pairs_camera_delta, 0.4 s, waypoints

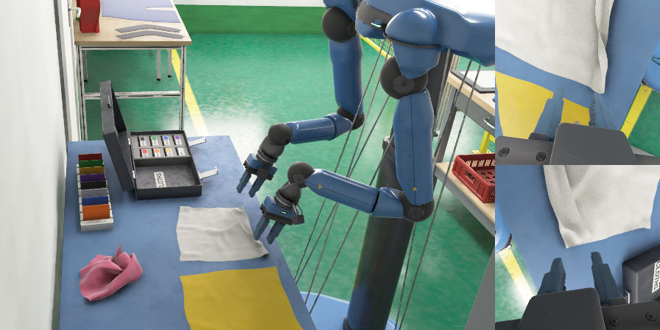R -5 83 1922, -48 80 36, -85 -32 -42, 36. L 48 209 1707, -45 81 37, 86 29 41, 36. Base. Camera 1102, 8 -86 -50

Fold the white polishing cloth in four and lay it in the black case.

R: position x=-77 y=+10 z=-19 rotation rx=+6.2 ry=+18.8 rz=-16.9 grip=-1 | L: position x=-102 y=+10 z=-15 rotation rx=+0.6 ry=+16.6 rz=-16.6 | base forward=+0 left=+0 turn_left=+0.0
